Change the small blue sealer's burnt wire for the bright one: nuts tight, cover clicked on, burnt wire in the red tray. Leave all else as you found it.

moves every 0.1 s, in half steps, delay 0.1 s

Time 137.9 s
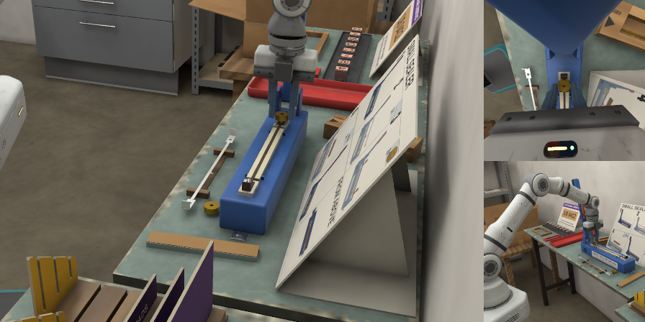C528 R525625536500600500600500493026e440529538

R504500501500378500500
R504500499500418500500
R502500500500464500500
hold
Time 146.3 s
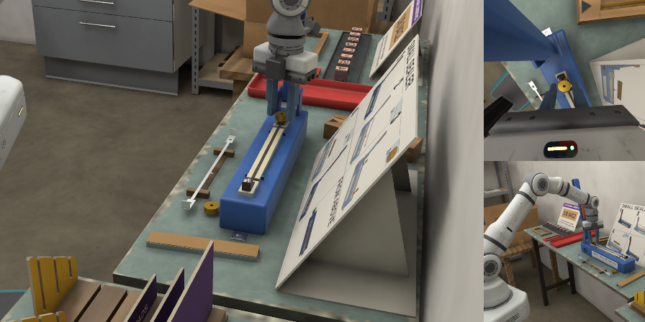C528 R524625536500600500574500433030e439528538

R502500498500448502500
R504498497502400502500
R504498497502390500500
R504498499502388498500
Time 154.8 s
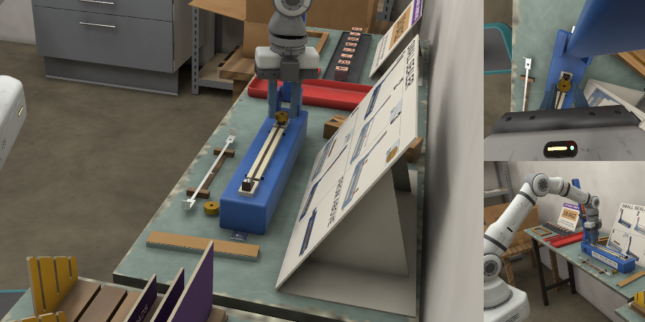C528 R525625536500600500600500499029e440529538

R494498501500630500500
R494500503500630500500
R496500503500614502490
R498500502500532502500
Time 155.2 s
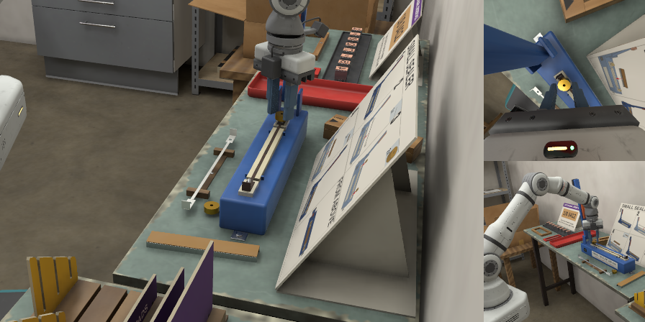C528 R524625536501600500562500421029e439528538

R502500498500440500500
R503500495500382500500
R504500497500370500500
R506500497502370500500
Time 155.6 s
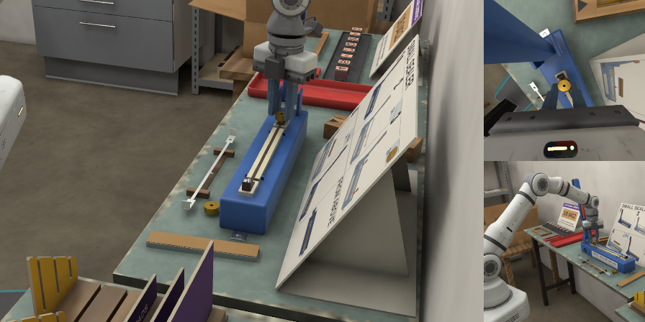C528 R524625536500600500587500451025e439528538

R504498499502370498500
R506498501502370498500
R504498501500386498510
R502500502500468500505
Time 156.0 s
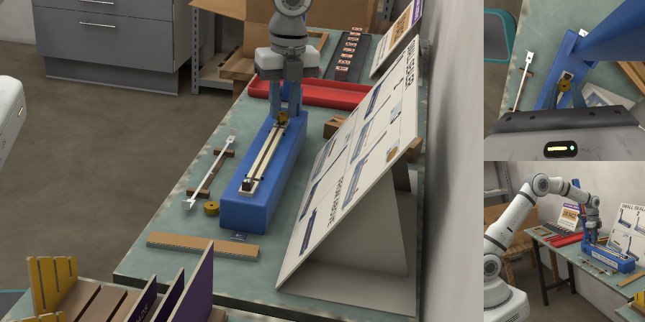C528 R525625536500600500593500537025e440529538

R498500498500560500500
R494500499500618500500
R494498499498630500500
R494498501498630502500
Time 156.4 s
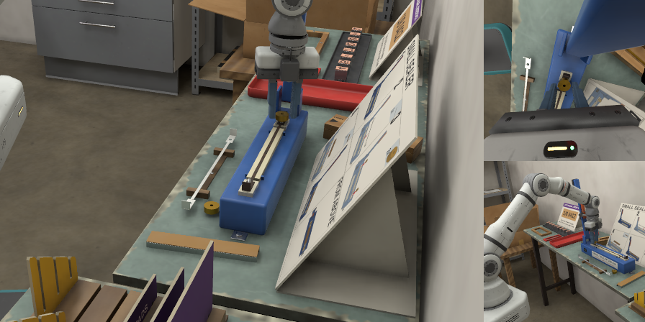C528 R524625536500600500600500498030e440529538

R494500503500630502500
R494500503500630500500
R496498503498614500482
R500498502500532500500
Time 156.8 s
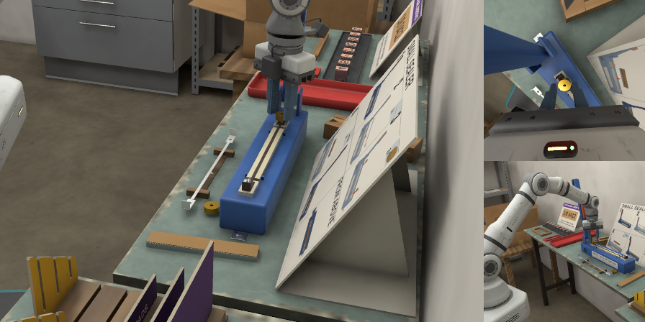C528 R524625536500600500562500421030e439528538

R502500498500440500500
R504500497502382500500
R504498497500370500500
R506498499502370500500
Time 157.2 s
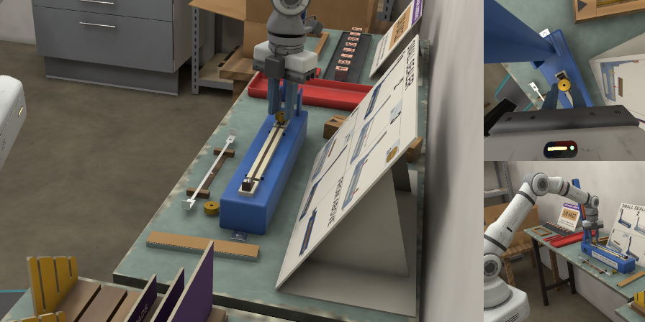C528 R524625536500600500587500451024e439528538

R506498501502370500500
R506498501502368500500
R504498501502376498500
R502498502500420498500
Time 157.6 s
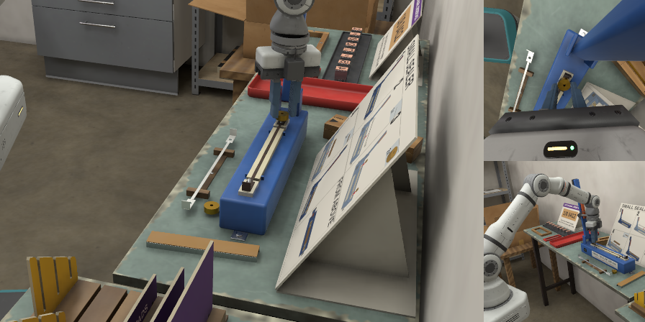C528 R525625536500600500589500547024e440529538

R500498502500466498500
R500498500500494500500
hold
hold
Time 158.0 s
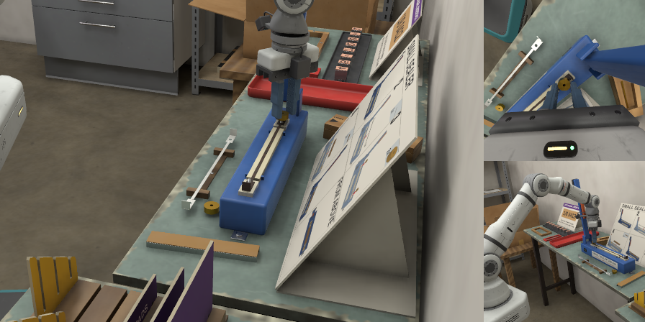C528 R525624536500600500581500559024e440529538

R498482500500504500500
R496468501500512500500
R490464502500532500500
R486476502500556500500
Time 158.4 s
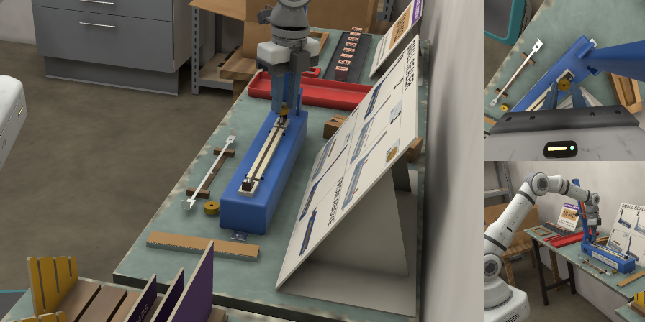C528 R525620536500600500584500555024e439528538

R481488505500580500500
R477494506498596500500
R473496507498606502500
R473500507500608502500
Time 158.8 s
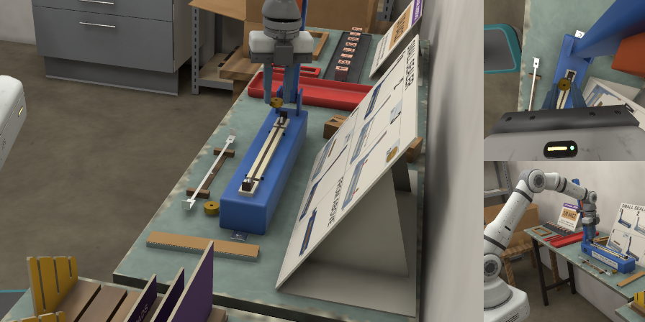C528 R521618537500600500600500501024e436524539

R472500505500610500500
R472500505500610500500
R473498507500610500500
R473500507500610502500
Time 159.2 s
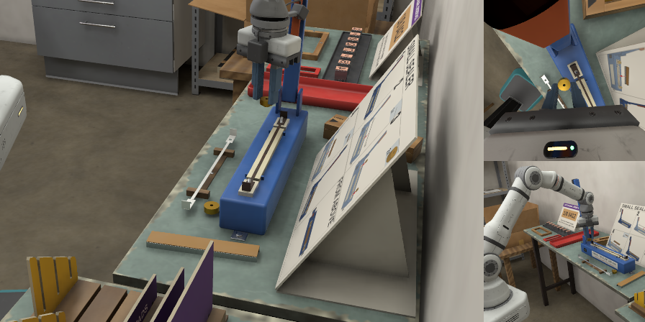C528 R516618538500600500574500432024e432520539

R472502505498606502500
R474504505498602502500
R477514506500590500500
R481526505500576500500
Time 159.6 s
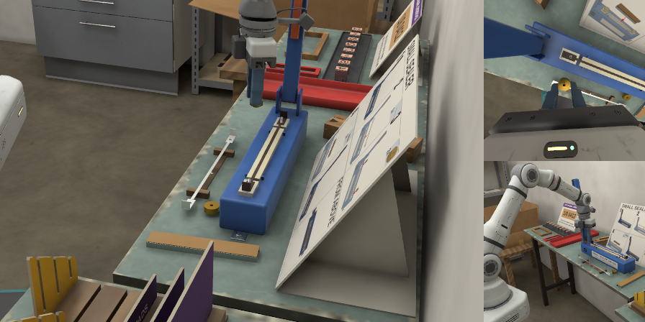C528 R510619539499600500511500401024e429518540

R486548502500556500500
R492568501500538500500
R494578501500520500500
R498576500
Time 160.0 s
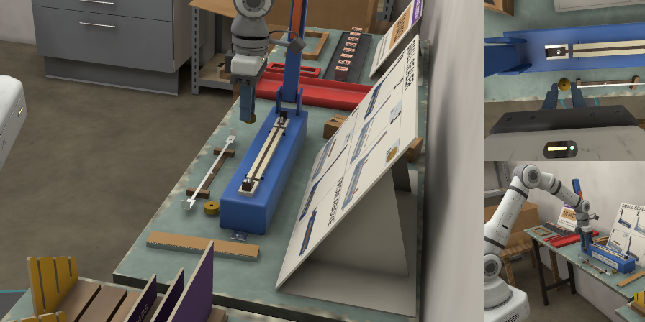C528 R508630540500600500475500403024e430519540

R498562500
R500548500
R500528500
R500514500500500500510
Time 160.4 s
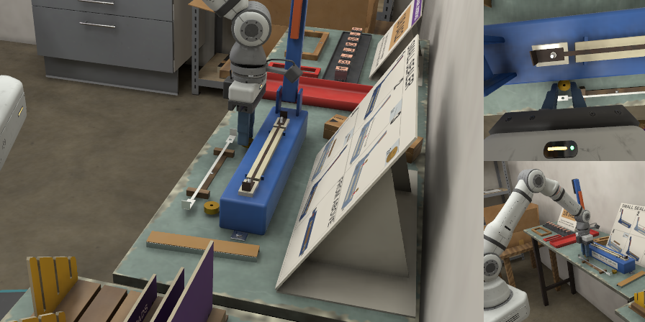C528 R508642540500600500474500403024e436524540

R500504500500500500508
hold
hold
hold
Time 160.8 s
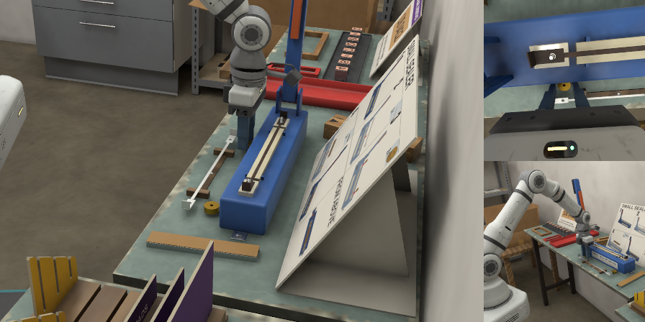C528 R508643540500600500474500403032e436525540

hold
R500470500
R500440500500500500493
R499410496500498498500
R499406484500490500500
R500416453500470500500
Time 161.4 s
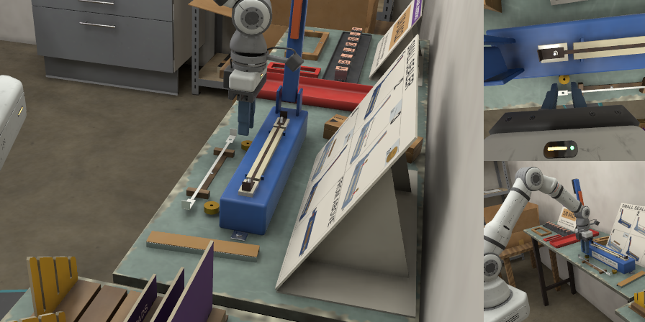C528 R508633540500600500474500403025e432521540

R498438419500448500500
R497464389500428500500
R498482374500416500500
R497496369500412500500
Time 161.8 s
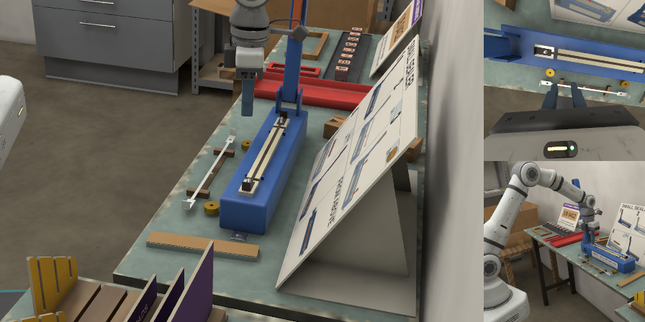C528 R508619526500600500506500400025e427516534

R497500369500410500500
R497500367500410500500
R499500368500412500500
R498504374500416500500
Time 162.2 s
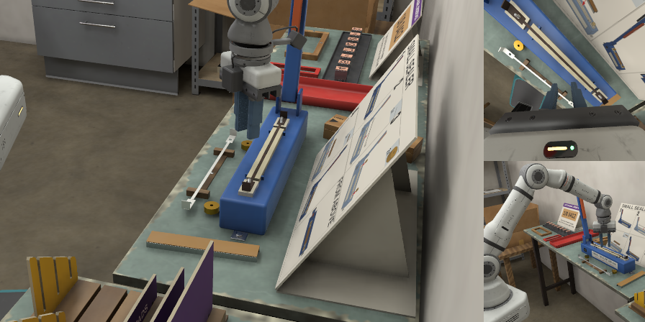C528 R507619496500600501568501426025e428520518

R498508387500424498500
R498518409500438498500
R498528433498454498500
R500538464498472500500
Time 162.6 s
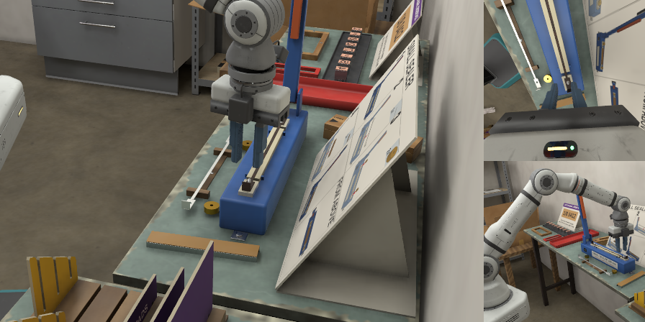C528 R507621476500600501593500463025e429525510

R500540486
R500530498
R498516502500500498474
hold
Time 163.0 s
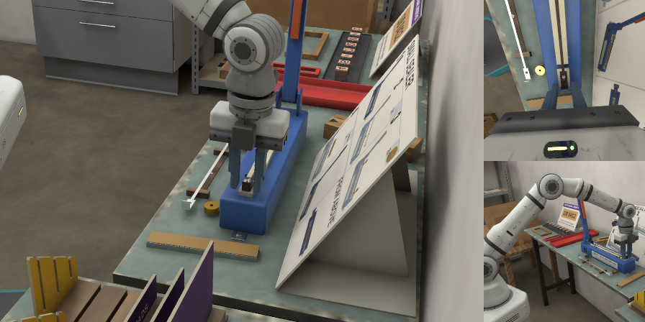C528 R507628472500600500597501474025e432529507

R500500500
hold
hold
hold
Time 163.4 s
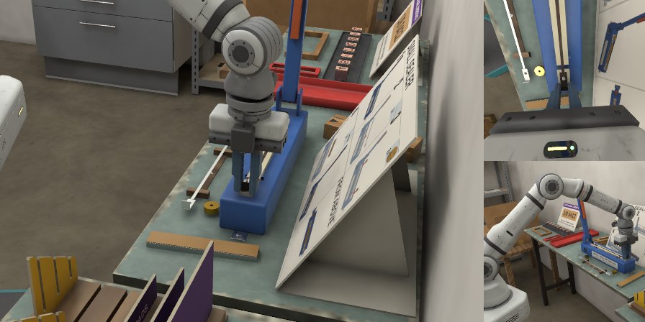C528 R507628472500600500597500475013e432528507

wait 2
R500480500
R498460502
R486442511
R466446524
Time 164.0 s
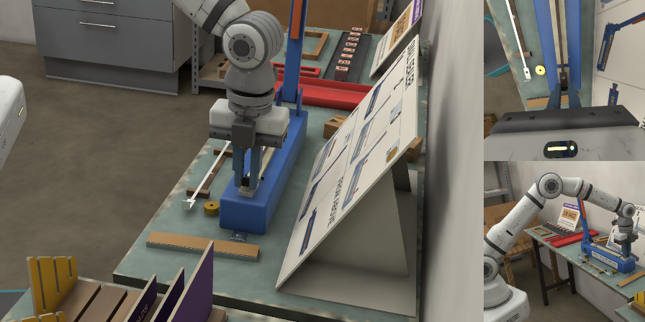C528 R507625472500600500597500474012e431527508

R435460546
R413478568500502502500
R411490593500504502500
R428494612500508502500
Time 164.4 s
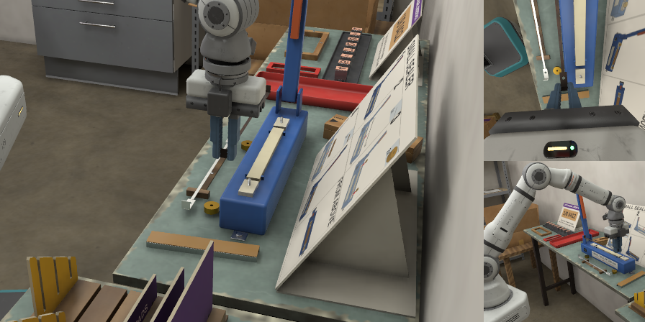C528 R496617480500600500597499474012e420515514

R464498628500512502500
R495500635502514502500
R520500637502516500500
R530500635502520500500
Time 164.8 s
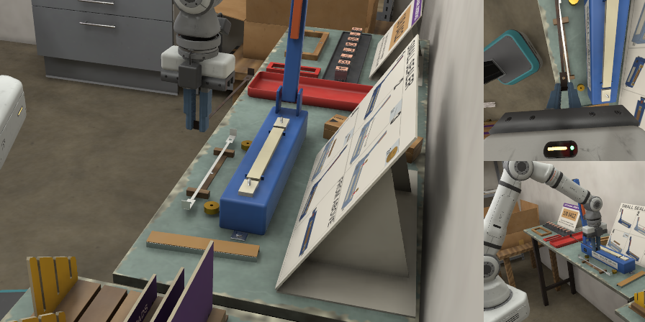C528 R487616507500600500594500466012e413507529

R534500636500524500500
R536504636500528500500
R540506635502532500500
R540506633502538500500
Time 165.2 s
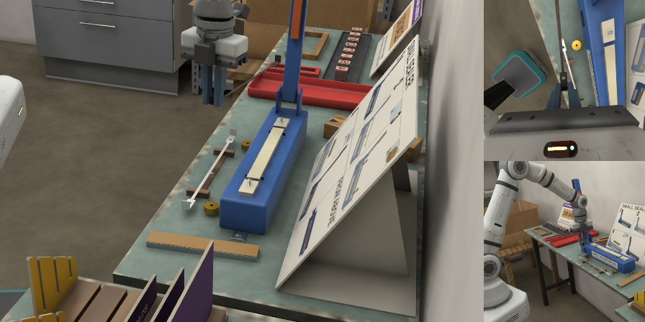C528 R493617531500600499588500453012e415507537

R542506633502544500500
R542508633500548500500
R544510632500554500500
R543510630502560500500
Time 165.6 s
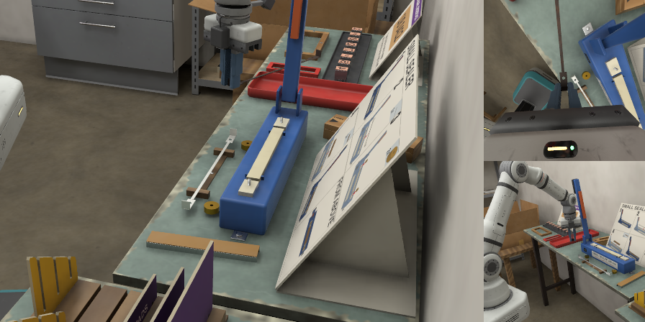C528 R501618558500600499571500429012e422512548

R545512630502564500500
R545512630502568500500
R546514632500568498500
R545516630500568498500
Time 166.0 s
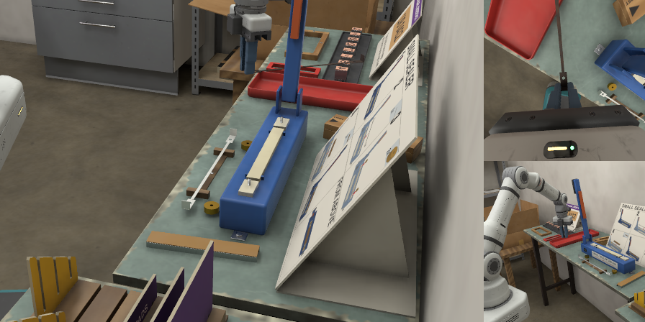C528 R509620584499600500534500406012e430521560

R545516626500566500500
R543522616502562500500
R533534594502550498500
R522544567500536498500
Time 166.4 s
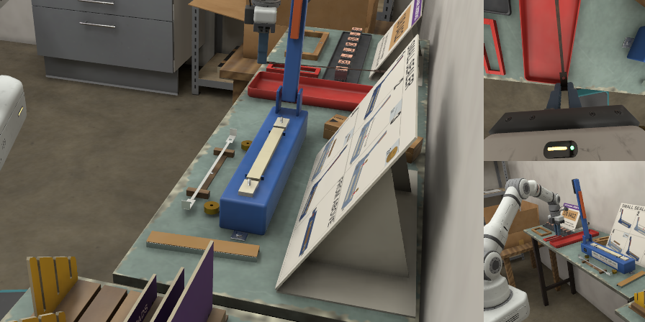C528 R518624609499600500490500401012e438535574

R512546534500520500500
R506540511
R500524500
hold
